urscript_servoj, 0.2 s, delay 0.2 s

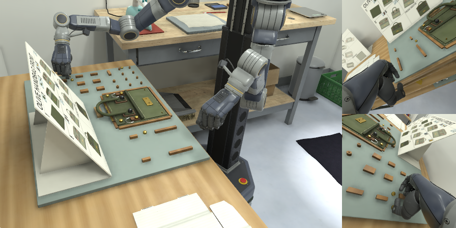R joints 55 56 -44 52 73 -88 -75, 541 -411 27, 1 3 -100, 57 82 3, 12, tips 18 28 106, 17 66 108, 6 44 74, -10 40 66, -21 39 60. L joints 34 14 -10 120 24 -102 -26, 417 271 70, -1 1 -100, -97 26 1, 6, tips 18 -31 107, 18 -62 108, 7 -44 74, -9 -40 66, -21 -39 60. Torso joints 553. Base. Camera 1077 736 640, -60 -58 -55, -72 70 4
servoj([0.9676, 0.9854, -0.7642, 0.9051, 1.2776, -1.5401, -1.3129]) # right
rq_move(223) # right
set_thumb([0.018, 0.028, 0.106]) # right
set_index([0.017, 0.066, 0.108]) # right
set_middle([0.006, 0.044, 0.074]) # right
set_ring([-0.010, 0.040, 0.066]) # right
set_little([-0.021, 0.039, 0.060]) # right
servoj([0.5885, 0.2388, -0.1820, 2.0990, 0.4253, -1.7801, -0.4542]) # left
rq_move(238) # left
set_thumb([0.018, -0.031, 0.107]) # left
set_index([0.018, -0.062, 0.108]) # left
set_middle([0.007, -0.044, 0.074]) # left
set_ring([-0.009, -0.040, 0.066]) # left
set_little([-0.021, -0.039, 0.060]) # left
set_torso([0.553])
set_base([0.000, 0.000, 0.0000])

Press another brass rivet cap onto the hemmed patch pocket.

servoj([0.9834, 0.9351, -0.7693, 0.9374, 1.2602, -1.5151, -1.3168]) # right
rq_move(222) # right
set_thumb([0.018, 0.027, 0.107]) # right
set_index([0.018, 0.066, 0.108]) # right
set_ring([-0.010, 0.040, 0.065]) # right
set_index([0.018, -0.061, 0.108]) # left
set_middle([0.006, -0.044, 0.073]) # left
set_ring([-0.009, -0.040, 0.065]) # left
set_little([-0.021, -0.039, 0.059]) # left
set_base([0.000, 0.000, -0.0001])
